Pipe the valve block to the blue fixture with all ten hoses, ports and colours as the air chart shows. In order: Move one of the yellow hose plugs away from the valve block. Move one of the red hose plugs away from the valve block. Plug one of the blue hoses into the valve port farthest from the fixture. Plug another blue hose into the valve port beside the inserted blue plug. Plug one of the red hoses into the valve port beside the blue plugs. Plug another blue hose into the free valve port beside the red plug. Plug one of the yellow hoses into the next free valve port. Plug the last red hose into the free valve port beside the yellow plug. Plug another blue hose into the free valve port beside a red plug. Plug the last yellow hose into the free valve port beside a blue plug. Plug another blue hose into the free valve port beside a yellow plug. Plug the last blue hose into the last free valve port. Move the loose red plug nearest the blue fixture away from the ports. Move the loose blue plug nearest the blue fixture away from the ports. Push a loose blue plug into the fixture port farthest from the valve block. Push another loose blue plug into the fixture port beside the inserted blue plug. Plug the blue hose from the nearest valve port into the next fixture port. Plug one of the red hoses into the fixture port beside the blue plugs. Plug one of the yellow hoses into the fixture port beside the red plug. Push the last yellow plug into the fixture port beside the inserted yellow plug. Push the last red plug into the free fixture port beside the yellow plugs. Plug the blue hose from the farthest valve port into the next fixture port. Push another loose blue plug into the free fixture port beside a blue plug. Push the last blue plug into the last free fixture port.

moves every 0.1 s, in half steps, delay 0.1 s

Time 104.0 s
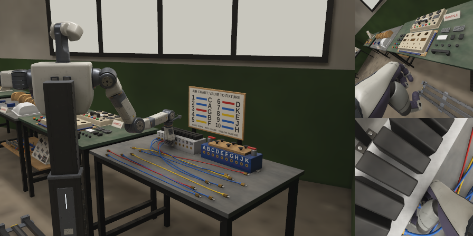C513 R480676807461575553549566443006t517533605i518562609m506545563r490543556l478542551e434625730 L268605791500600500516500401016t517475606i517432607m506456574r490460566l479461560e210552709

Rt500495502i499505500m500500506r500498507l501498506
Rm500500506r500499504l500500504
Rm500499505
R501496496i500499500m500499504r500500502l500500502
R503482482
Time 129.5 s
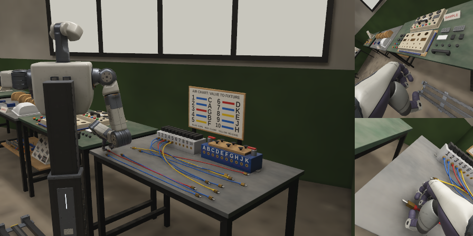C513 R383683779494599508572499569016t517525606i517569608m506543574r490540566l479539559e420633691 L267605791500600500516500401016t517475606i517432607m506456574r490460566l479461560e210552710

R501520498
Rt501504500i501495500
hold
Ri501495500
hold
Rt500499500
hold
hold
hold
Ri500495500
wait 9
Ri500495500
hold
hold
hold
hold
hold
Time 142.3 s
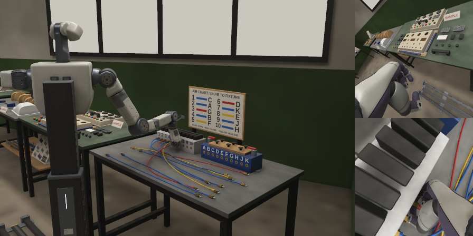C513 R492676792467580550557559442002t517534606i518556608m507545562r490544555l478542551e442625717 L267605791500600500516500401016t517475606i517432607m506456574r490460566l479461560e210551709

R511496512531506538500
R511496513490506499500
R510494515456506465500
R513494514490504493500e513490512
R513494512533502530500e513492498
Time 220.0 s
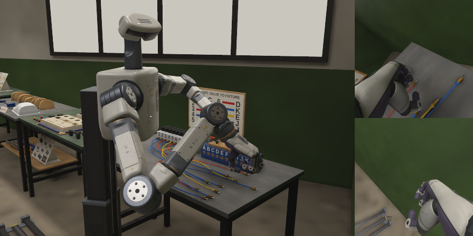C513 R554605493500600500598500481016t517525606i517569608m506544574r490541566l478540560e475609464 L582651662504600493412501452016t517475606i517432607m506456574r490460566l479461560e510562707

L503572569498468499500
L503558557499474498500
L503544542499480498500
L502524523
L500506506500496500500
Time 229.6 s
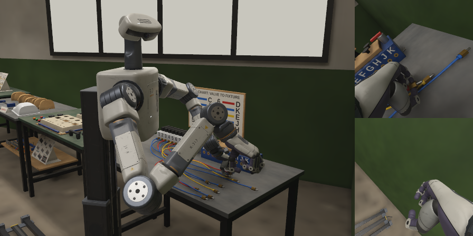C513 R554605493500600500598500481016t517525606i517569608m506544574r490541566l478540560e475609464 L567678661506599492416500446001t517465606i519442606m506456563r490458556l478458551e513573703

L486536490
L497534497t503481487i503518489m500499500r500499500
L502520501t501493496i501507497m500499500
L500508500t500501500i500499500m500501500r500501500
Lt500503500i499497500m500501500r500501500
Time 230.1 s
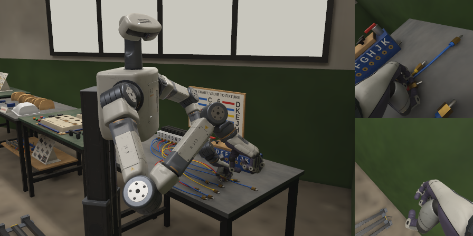C513 R554605493500600500598500481016t517525606i517569608m506544574r490541566l478540560e475609464 L563685658506599492416500446002t517465606i519442606m506455563r490457556l478458551e514578700

Lt500505499i499496500
Lt500510501i498490501m500501505r500501504l500502504
Lt500510501i498489501m500501507l500501503
Lt500505500i498488502m500500509r500501508l501502506
Lt501500499i499491501l500501502
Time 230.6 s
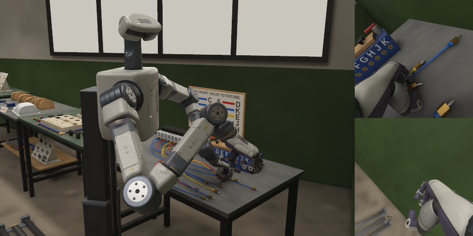C513 R554605493500600500598500481016t517525606i517569608m506544574r490541566l478540560e475609464 L563685658506599492416500446014t517475607i518435606m506457567r490459559l478459553e514578700

Li499494502m500499504l501502503
Lr500500502l501501503
Lt500499500i500499501l501500504
L502500501i500500501m500500501r500500501l500500502
Li500501501l500500501
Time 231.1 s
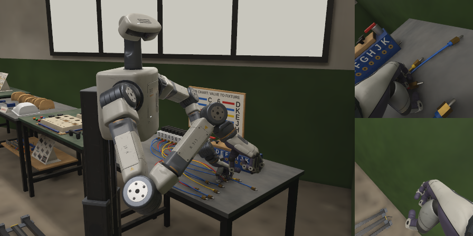C513 R554605493500600500598500481016t517525606i517569608m506544574r490541566l478540560e475609464 L563685658506599492416500446019t517475606i517427608m506456574r490460565l479461558e514578700

Li500501501
Li500502500
Li500502500
Li500502500
Li500502500
Li500502500
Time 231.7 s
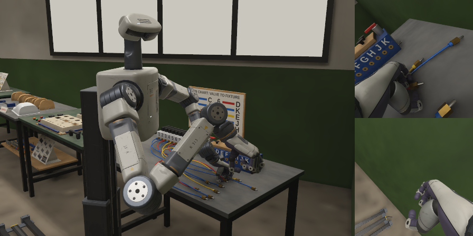C513 R554605493500600500598500481016t517525606i517569608m506544574r490541566l478540560e475609464 L563685658506599492416500445017t517475606i517429608m506456574r490460566l479461559e514578700

Li500503499
hold
hold
L500480500
L499456502i500502500
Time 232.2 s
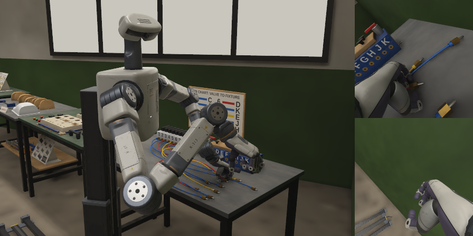C513 R554605493500600500598500481016t517525606i517569608m506544574r490541566l478540560e475609464 L563685658506599492416500445016t517475606i517431608m506456574r490460566l479461559e514578700

L500442515500494500500i500501500e485458523
L497444532500488500500i500499500
L495460561500476500500i500499500
L494476586500466500500
L496486588500466500500
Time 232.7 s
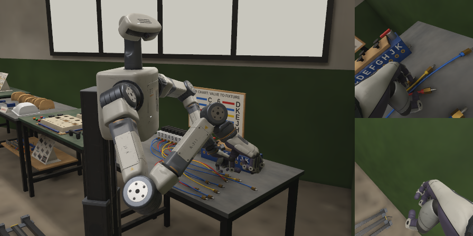C513 R554605493500600500598500481016t517525606i517569608m506544574r490541566l478540560e475609464 L562673665507599492422500438016t517475606i517432608m506456574r490460566l479461559e509569706

L497490570500472500500
L497496539500484500500
L499498512
hold
L500500500
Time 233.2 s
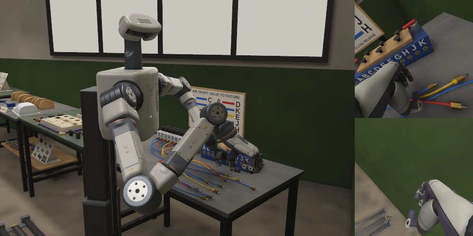C513 R554605493500600500598500481016t517525606i517569608m506544574r490541566l478540560e475609464 L562670680508599493436500423016t517475606i517432608m506456574r490460566l479461559e503565709

L502504499499502502500
L514526487491504510500
L526548474481506515500
L526556474481506515500
L520552481487504511500
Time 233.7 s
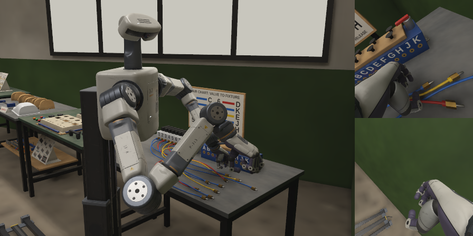C513 R554605493500600500598500481016t517525606i517569608m506544574r490541566l478540560e475609464 L564676677502599486434491425016t517475606i517432608m506456574r490460566l479461559e506567707

L509544490494502507500e526522480
L501534498t500495500i500505500e519518485
L500520500e510506493
hold
Li500503501
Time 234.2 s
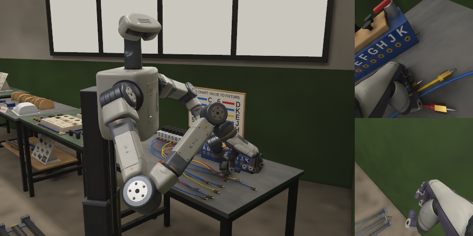C513 R554605493500600500598500481016t517525606i517569608m506544574r490541566l478540560e475609464 L567685675497598481433484427011t517472606i518435606m506456574r490460566l479461559e512572703

Lt500498500i500504501
Lt500498500
Lt500501500i500504501
Li500504501
Li500504501
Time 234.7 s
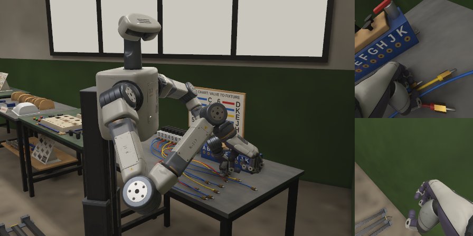C513 R554605492500600500598500481016t517525606i517569608m506544574r490541566l478540560e475609464 L567685674497598481433484427008t517470606i518438607m506456574r490460566l479461559e512572703

Li500504501
L495510496i500504501
Li500504501
Li500502500
Lt501489496i502509495m500500499r500500499l500499499
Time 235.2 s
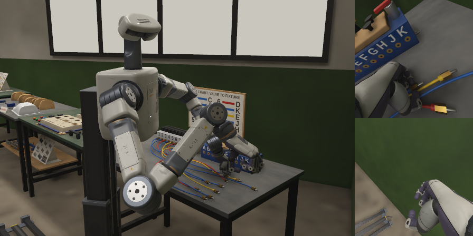C513 R554605493500600500598500481016t517525606i517569608m506544574r490541566l478540560e475609464 L567685675497598481433484427007t517472606i518442608m506456574r490460566l479461559e512572703

Lt502479490i504517488m500500497r500500497l500500498
Lt504472484i506523482l501500497
Lt503473484i505523483m500500497r500500497l501499497
Lm500500497r500500497l501499497
Lt503474484i506524482m500500497r500500497
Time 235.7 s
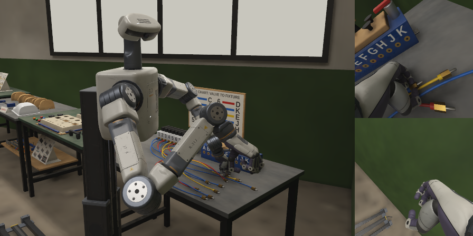C513 R554605492500600500598500481016t517525606i517569608m506544574r490541566l478540560e475609464 L567685674497598481433484427002t519467605i519444607m506456571r490460563l479461557e512572703

Li506525481m500500497r500500497l500500498
Li506526480m500500497r500500497l500500498
hold
L498506501t503475483m500500497r500499498l500499498
L498488501
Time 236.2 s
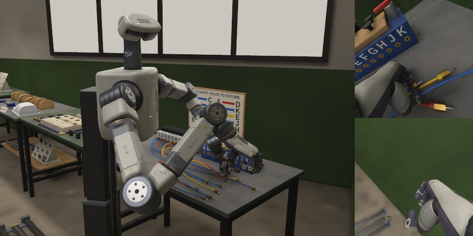C513 R554605492500600500598500481016t517525606i517569608m506544574r490541566l478540560e475609464 L567685674497598481433484427001t518465605i519443608m506456567r491460559l479460553e512572703

L494470498
L480460490t503475483m500499498r499499499l500499499
L458464478
L437480466t503477485i506525481m500499498r499499499l500499499
L430500461t502481488i505522485m500499498r500499498l500499498
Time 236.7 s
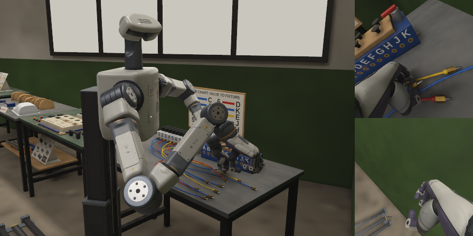C513 R554605493500600500598500481016t517525606i517569608m506544574r490541566l478540560e475609464 L562678672496598481433483427001t518465605i519442608m506455563r490458557l478458551e508568706

L446520470t502485492i504519489m500499498
L469532483t501488494i503516491r500499498
L486538492i503516491
L497532497t501492496i502511495r500499500
L500518500t501497499i500503499r500500501
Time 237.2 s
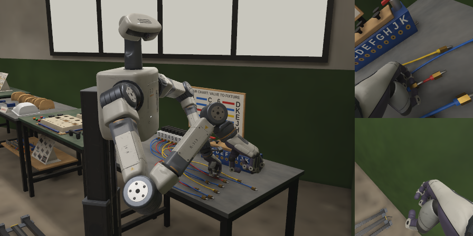C513 R554605493500600500598500481016t517525606i517569608m506544574r490541566l478540560e475609464 L550683665496598481433483427003t518466606i519443609m506454561r490457555l478457549e508571706

L500508500t500501500i499498501
Lt500503500i499496501
Lt500505500i498492501m500501502r500501501l500501501
Lt500510499i498487500m500501505r500502504l500501503
Lt499510500i498486501m500502509r500501504l500501505
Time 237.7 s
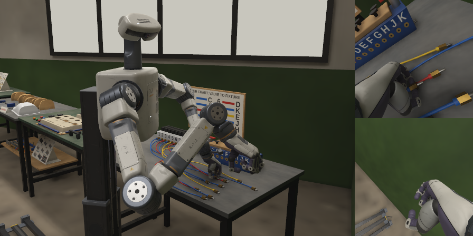C513 R554605493500600500598500481016t517525606i517569608m506544574r490541566l478540560e475609464 L550685665496598481433483427007t518470607i518441607m506454561r490458556l478458550e508572705

Lt499503500m500501508r500501507l501502507
Li499492501m500501507l501501504
Lt500497500m500500505r500500503
Li499495502r500500502l500500502
Lr500500502
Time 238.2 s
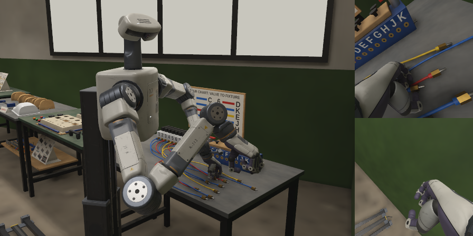C513 R554605492500600500598500481016t517525606i517569608m506544574r490541566l478540560e475609464 L550685665496598481433483427018t517476607i517430606m506457572r490459563l479460556e508573705

Li499497503
L501498502i499497503r500500502l500500501
L501480502
L500460500i499499502
L497448489i500503500l501501501
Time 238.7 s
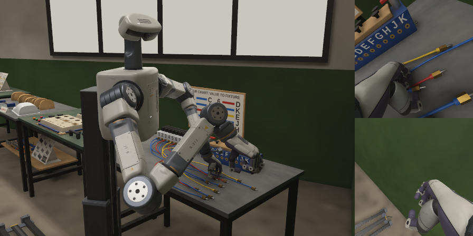C513 R554605493500600500598500481016t517525606i517569608m506544574r490541566l478540560e475609464 L550682665496598481433483427019t517475606i516427609m506456574r490459566l478460559e508572706

L489448472501500498500i501504499
L480464440504502495500e515504492
L473482413506504493500e539530474
L467492395508504494500i500501499e551552458
L464496392508504494500e555564447
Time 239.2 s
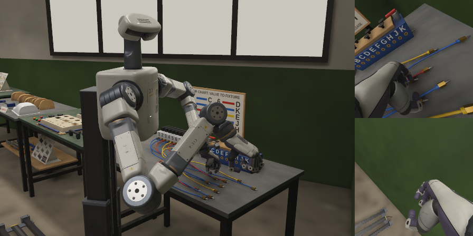C513 R554605493500600500598500481016t517525606i517569608m506544574r490541566l478540560e475609464 L545672651500599484432488428017t517475606i517431608m506456574r490459566l479461560e509571705

L460496391508504494500e556572435
L462494393507504491500e552574425
L465494403506504493500e545568423
L472496415505504495500
L476498431505502495500
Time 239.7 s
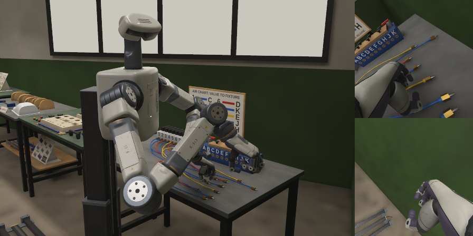C513 R554605493500600500598500481016t517525606i517569608m506544574r490541566l478540560e475609464 L536671624505599490429497430016t517475606i517431607m506456574r490459566l479461560e523589688

L481498449
L491500473502500499500
L498500493
hold
hold
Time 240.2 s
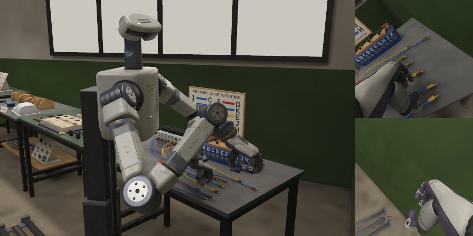C513 R554605493500600500598500481016t517525606i517569608m506544574r490541566l478540560e475609464 L533670615507599493428500430016t517475606i517431607m506456574r490459566l479461560e526597677

L511518491492494506500
L521536479487488511500e504502495
L524544476484486514500e505504491
L521542477484486514500
L515540485489490509500
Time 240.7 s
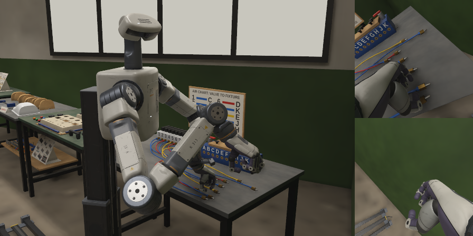C513 R554605493500600500598500481016t517525606i517569608m506544574r490541566l478540560e475609464 L537678611500599484435488425016t517475606i517431607m506456574r490459566l479461560e526598676

L506534493495494505500
L503530497
L501526498t500495500i500505500
L500516500
Lt500496500i500503502
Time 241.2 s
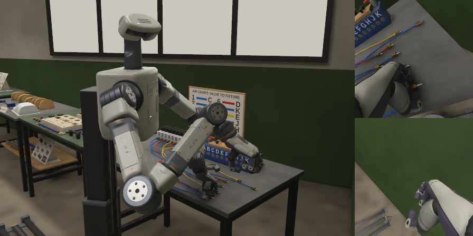C513 R554605493500600500598500481016t517525606i517569608m506544574r490541566l478540560e475609464 L539685609498598480439483423013t517473606i518434606m506456574r490459566l479461560e525601674

Lt500498500i500503501
Lt500498500i500503501
Lt500498500i500503501
Lt500497500i500503501
Lt500497500i500503501
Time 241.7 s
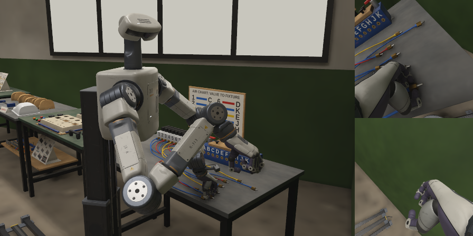C513 R554605493500600500598500481016t517525606i517569608m506544574r490541566l478540560e475609464 L539685610499598480438484423008t518470606i518436606m506456574r490459566l479461560e525601674

Lt500497500i500503501
Lt500497500i500499501
Lt500497500
Lt500497498i500504499r500500499
Lt502487492i503514494m500500497r500500497l500500498
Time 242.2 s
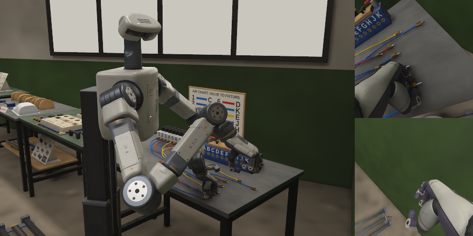C513 R554605493500600500598500481016t517525606i517569608m506544574r490541566l478540560e475609464 L539685609499598480438484423005t518466607i518436606m506456574r490459566l479461560e525601674

Lt503478485i505522487
Lt503477485i505523486m500500497r500500497l501500497
Lt503477484m500500497r500500497
Lt503477485m500500497l501499497
Li505523486m500500497r500500497
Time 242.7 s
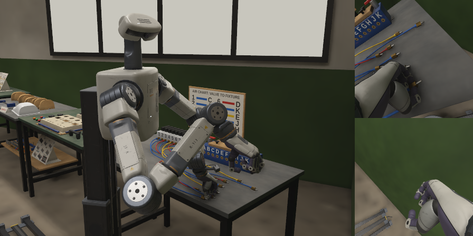C513 R554605493500600500598500481016t517525606i517569608m506544574r490541566l478540560e475609464 L539685609499598481438484423000t519463605i518439606m506456570r490460562l479461556e525601674

Lm500500497r500500497l500500498
Lt502478484i505523485m500500497l500500498
L494504498m500500497r500499497l500500498
L494492498
L496474499497496503500m500499498l500499498e506486508
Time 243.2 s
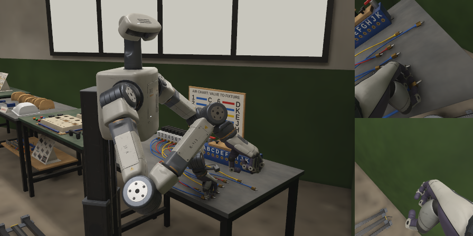C513 R554605493500600500598500481016t517525606i517569608m506544574r490541566l478540560e475609464 L538685609498598480438484423000t519463605i518439606m506456565r491459558l479460553e525601674

L500456500496486501500t501481486i504521486m500499498r499499498
L503444505494476500500t500485490i503518490m500500497r499499498l500499498
L506442514491464502500t500489493i503514493m500499497r499499498
L520452531489456501500t499491494i501512494l500499499
L539474559487452501500t501487492i500514492m500499500r500498499e481464551
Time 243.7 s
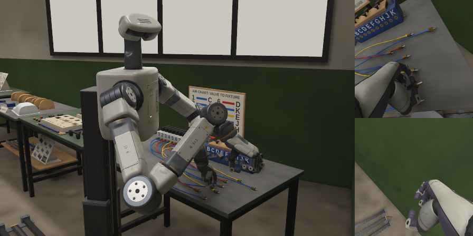C513 R554605493500600500598500481016t517525606i517569608m506544574r490541566l478540560e475609464 L539672611502597474456478413002t518464606i524440607m507455561r490458555l478459550e525598678

L555494584485450500500t502485491l500499500e474454561
L561502592485448500500t502490494i501510494e470454560
L563502595485448500500t502490495e468458553
L561502592487448501500r500500501e473462544
L561502592487448501500t502489494m500500501e475466537
